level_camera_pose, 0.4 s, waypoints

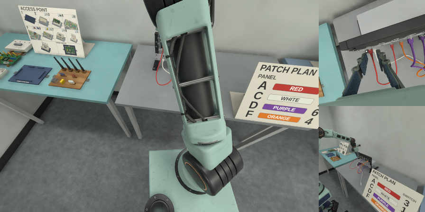R 27 431 673, -5 94 34, 98 11 -16, 30. Base. Camera 640, 0 85 53, 100 0 0
R507608418495594534598511484030 B500500500

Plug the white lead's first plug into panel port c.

R519602405511594532584509446030
